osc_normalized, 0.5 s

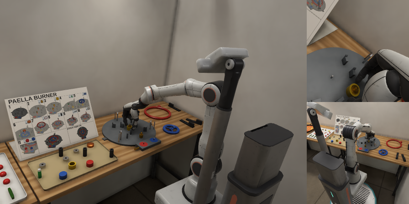R 608 95 43, 0 0 -100, 99 17 0, 26, tips 21 34 176, 22 100 178, 9 61 105, -14 57 94, -30 56 84. Base. Camera -480 796 760, 72 -57 -39, -58 -81 12

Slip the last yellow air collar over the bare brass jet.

[-0.113, 0.249, 0.389, -0.009, 0.002, 0.086, 0.59, -0.001, -0.011, 0.000, 0.001, 0.012, 0.001, 0.000, 0.000, 0.000, 0.000, 0.000, 0.000, 0.000, 0.000, 0.000, 0.000, 0.000, 0.000]
